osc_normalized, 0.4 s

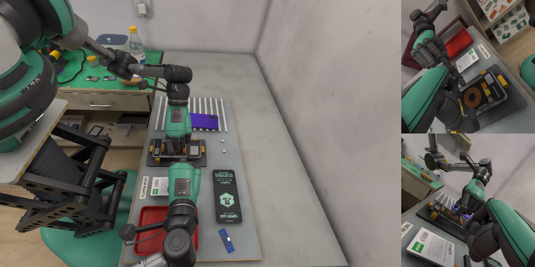R 432 -73 71, -1 64 -77, 1 77 64, 0, tips 21 44 81, 17 47 124, 6 44 74, -10 40 66, -22 38 60. L 409 32 55, 0 1 -100, -1 100 1, 31, tips 16 -15 107, 16 -78 108, 6 -44 74, -10 -40 66, -22 -39 60. Base. Camera 457 -335 538, 6 65 -75, 100 -2 6

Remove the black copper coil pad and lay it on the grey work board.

[0.000, 0.000, 0.000, 0.000, 0.000, 0.000, 1.00, 0.000, 0.000, 0.000, 0.000, 0.000, 0.000, 0.000, 0.000, 0.000, 0.000, 0.000, 0.000, 0.000, 0.000, 0.000, -0.005, -0.007, -0.088, 0.013, -0.003, 0.000, 0.36, 0.000, 0.000, 0.000, 0.000, 0.000, 0.000, 0.000, 0.000, 0.000, 0.000, 0.000, 0.000, 0.000, 0.000, 0.000, 0.000, 0.000, 0.000]
